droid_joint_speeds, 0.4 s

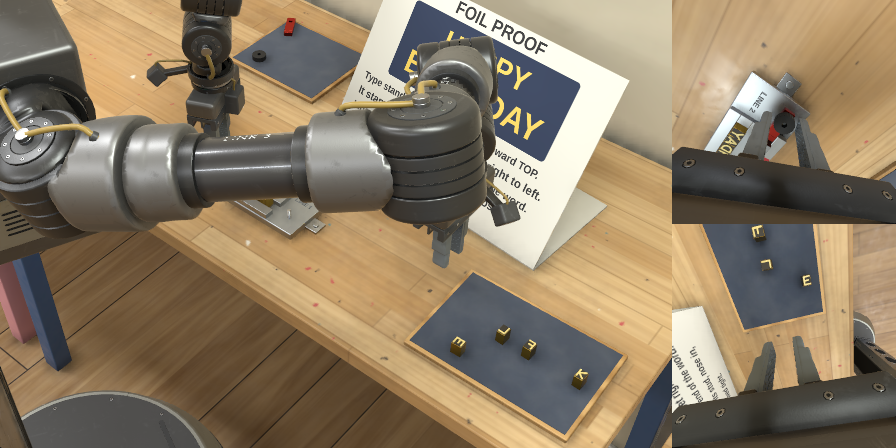R joints 109 40 -119 103 -71 10 37, 523 -321 124, 0 0 -100, -91 -41 0, 23. L joints 94 12 -113 127 -70 -10 160, 366 110 39, 0 0 -100, 67 74 1, 31. Torso joints 767. Base. Camera -10 -1035 1055, 32 63 -71, 89 -45 1

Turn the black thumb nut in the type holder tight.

[0.00, 0.00, 0.00, 0.00, 0.00, 0.00, 0.00, 0.79, 0.00, 0.00, 0.00, 0.00, 0.00, 0.00, 0.01, 1.00, 0.000, 0.000, 0.000, 0.000]
